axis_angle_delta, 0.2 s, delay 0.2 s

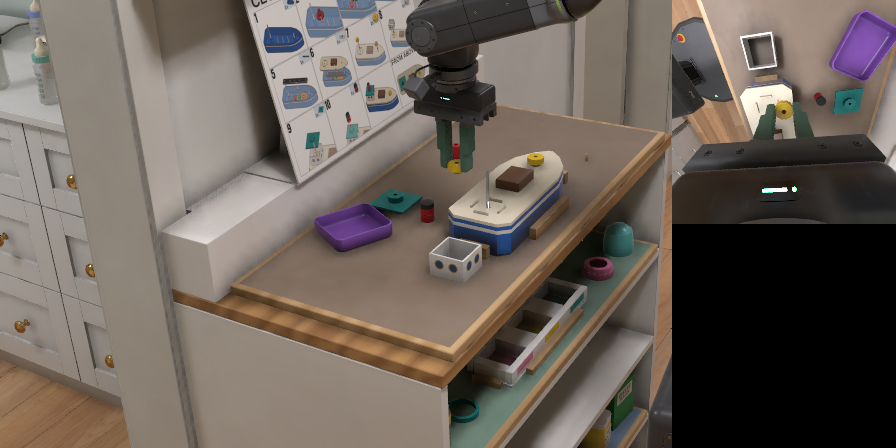R 506 -91 155, 0 0 -100, 98 -18 0, 23. Base. Camera -49 1303 857, 43 -77 -47, -89 -44 -8

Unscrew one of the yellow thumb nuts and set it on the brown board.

position: 4.8 2.7 -5.0; rotation: 0.00 0.01 -1.00 50.7; gripper: 0.0
base: 0.0 0.0 0.0
